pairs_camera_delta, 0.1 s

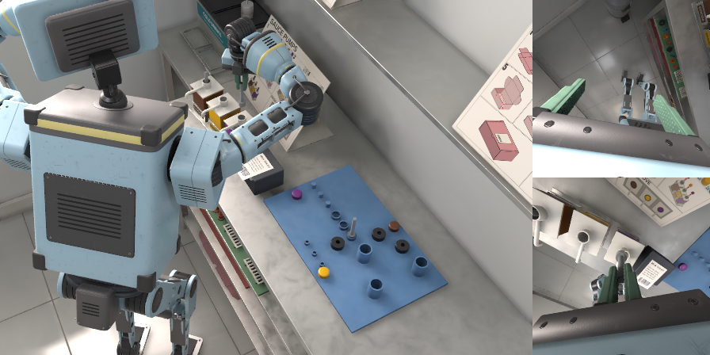R -78 -295 1967, -1 66 75, 97 20 -16, 11. L -576 -360 1838, -1 65 76, 97 18 -14, 110. Base. Camera 1578, 1 -65 -76

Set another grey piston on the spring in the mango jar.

R: position x=-34 y=-31 z=+22 rotation rx=+0.5 ry=+0.2 rz=+0.1 grip=-11 | L: position x=+0 y=+0 z=+0 rotation rx=-0.1 ry=+0.0 rz=+0.0 | base forward=+0 left=+0 turn_left=+0.0
